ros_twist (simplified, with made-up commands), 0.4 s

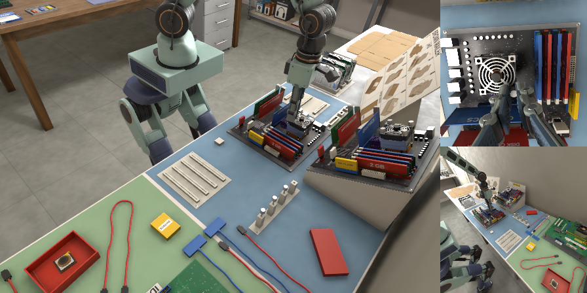R 457 88 95, 1 0 -100, 21 -98 0, 10. Base. Camera 771 -612 630, -47 55 -69, 73 68 5

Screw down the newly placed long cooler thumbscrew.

twist: {linear: {x: 0.004, y: -0.011, z: 0.048}, angular: {x: 0.00, y: 0.00, z: 0.35}}
gripper: {position: 0.025}
cmd_vel: {linear: {x: 0.000, y: 0.000}, angular: {z: 0.000}}
